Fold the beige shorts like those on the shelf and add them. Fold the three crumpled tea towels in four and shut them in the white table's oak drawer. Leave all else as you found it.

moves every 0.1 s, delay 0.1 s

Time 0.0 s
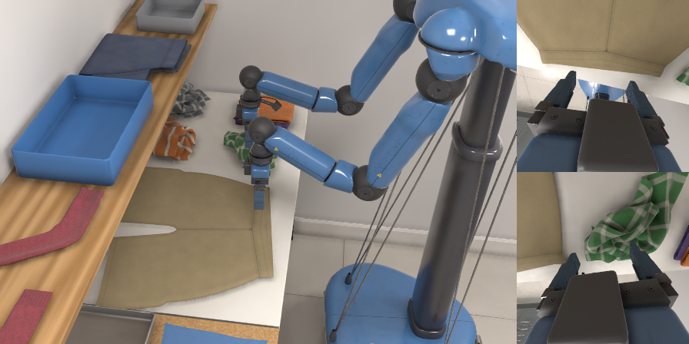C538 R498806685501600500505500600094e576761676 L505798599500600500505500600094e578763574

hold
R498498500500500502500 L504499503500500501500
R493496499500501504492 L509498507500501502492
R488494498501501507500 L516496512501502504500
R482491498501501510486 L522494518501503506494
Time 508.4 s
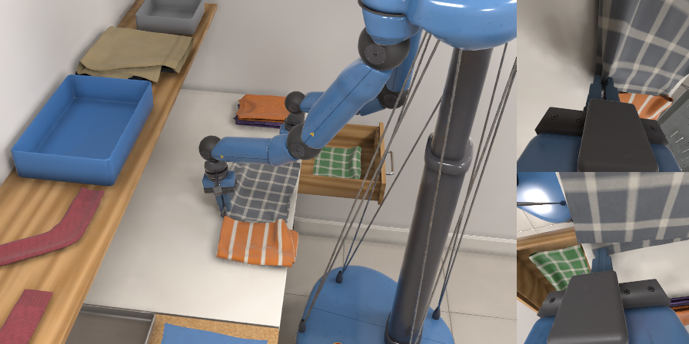C538 R535832692500600500401500513000e608749667 L480828620517599498598483487010e535739586

R507501499 L509500499
R507501499 L509500499
R507501499 L509500499
R506501499 L508500499
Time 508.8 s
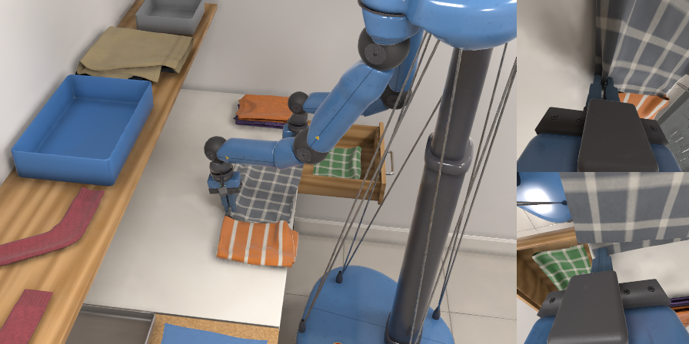C538 R538832691500600500401500513000e610749667 L484828619517599498598483487010e538741584

R506501499 L508500499
R505501499 L506500499
R504501499 L504500499
R502501500
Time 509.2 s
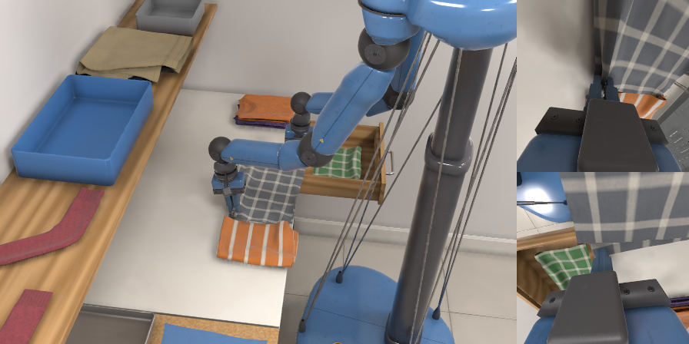C538 R540832691500600500401500513000e612749666 L487828619517599498598483487010e542742583

hold
hold
R500497500
R500492499
R499487498
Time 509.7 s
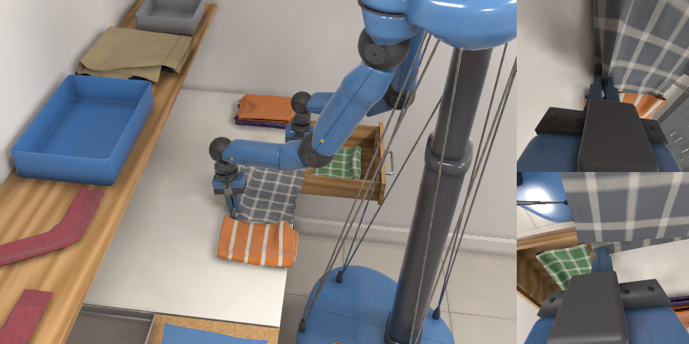C538 R540831691500600500401500513000e612749666 L487828619517599498598483487010e542742583

R497484495
R494484484
R490486471 L500500500
R487489458
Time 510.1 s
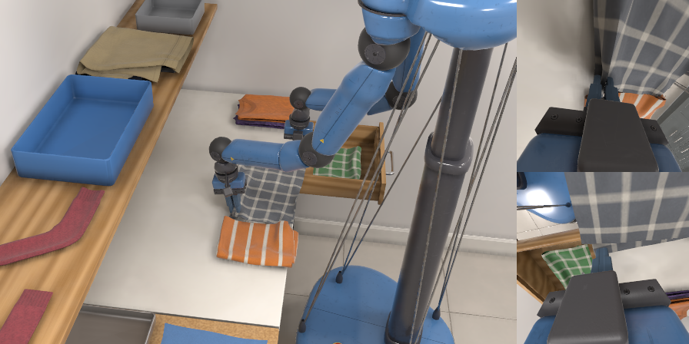C538 R537824684500600501401500513000e614749666 L487828619517599498598483487010e542742583

R485492450
R485495450
R485498452
R484501451
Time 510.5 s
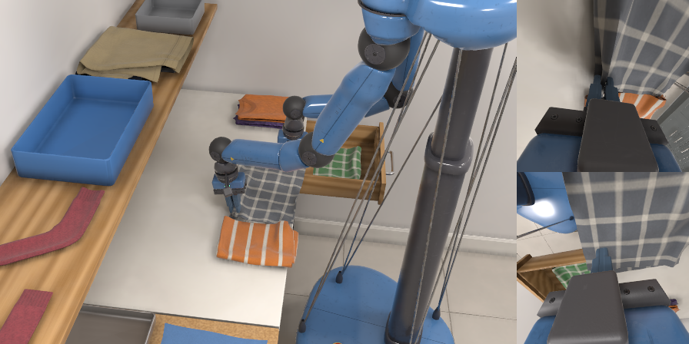C538 R531822665500600501401500513000e611749668 L487828619517599498598483487010e542742583

R483502450
R486504454
R488505460
R491509471
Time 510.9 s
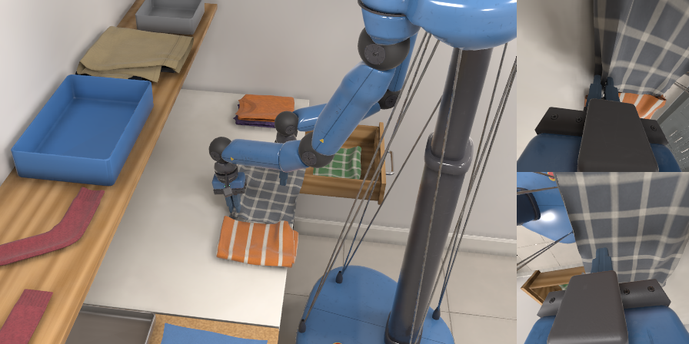C538 R525823645500600501401500513000e601749666 L487829619517599498598483487010e542742583

R495513480
R498516489
R498515495
R500512498
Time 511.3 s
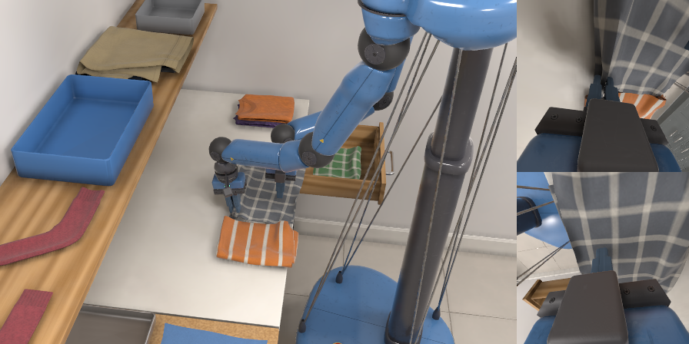C538 R522829637500600501401500513000e595748664 L487828619517599498598483487010e542742583

R500508499
R501504499 L501500500
R503501500 L502500500
R506500500 L504500500
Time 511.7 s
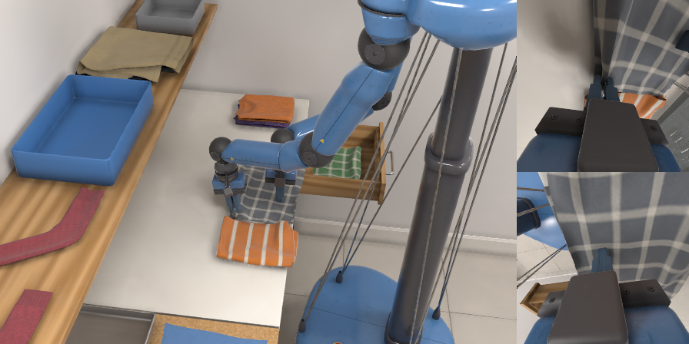C538 R523832636500600501401500513000e594748663 L487829619517599498598483487010e542743583

R508500500 L506499500
R510500499 L507499500
R511500499 L507500500
R509500499 L506500500
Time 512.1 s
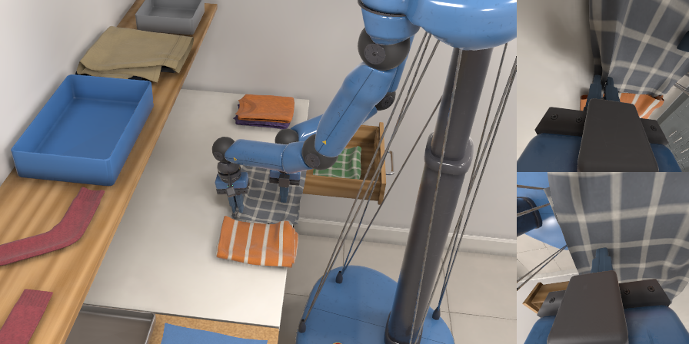C538 R526832636500600501401500513000e596748664 L490828619517599498598483487010e544743582

R507501500 L504500500
R504500500
hold
hold
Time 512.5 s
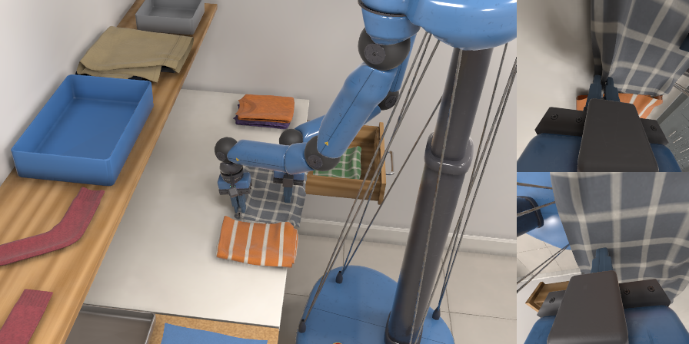C538 R529832636500600501401500513000e599749665 L491829619517599498598483487010e546744581

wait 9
L501500500500500500510
R501499500 L501500500500500500504
R501497500 L500499500500500500516
R501495500
